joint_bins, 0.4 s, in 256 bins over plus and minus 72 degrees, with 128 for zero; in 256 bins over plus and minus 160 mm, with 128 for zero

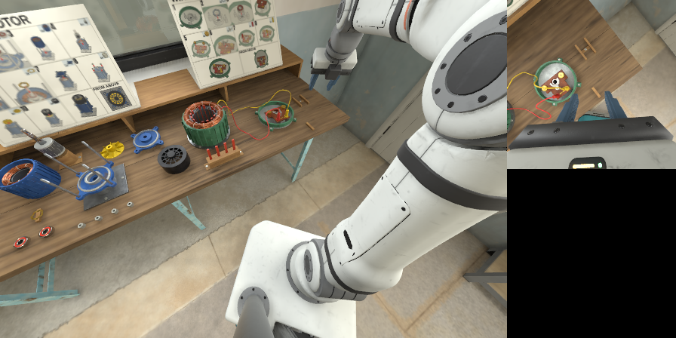R joints -12 8 98 0 55 -1, 580 111 982, 32 7 -94, 22 -98 0, 50. Torso joints 298. Camera -10 170 1316, 51 16 -84, 29 -96 0

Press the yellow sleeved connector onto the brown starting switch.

done
